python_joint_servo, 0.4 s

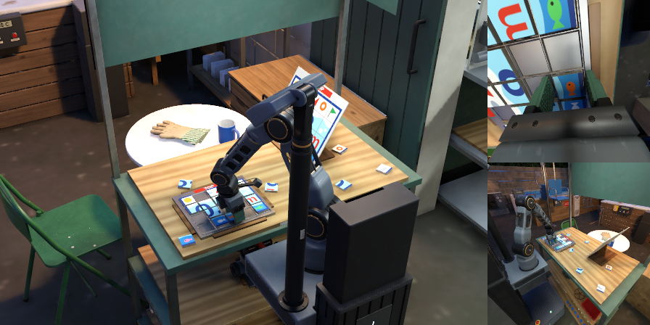R joints -29 18 128 -16 42 132, 366 130 51, -1 -21 -98, -100 1 0, 54. Torso joints 493. Base. Camera -1122 898 1419, 72 -39 -57, -48 -88 -1
arm.servo_j([-0.504, 0.318, 2.227, -0.277, 0.726, 2.308])
arm.gripper.move(0.054)
torso.move(0.493)
base.move(0.000, 0.000, 0.000)

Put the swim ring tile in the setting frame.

arm.servo_j([-0.519, 0.188, 2.202, -0.226, 0.878, 2.277])
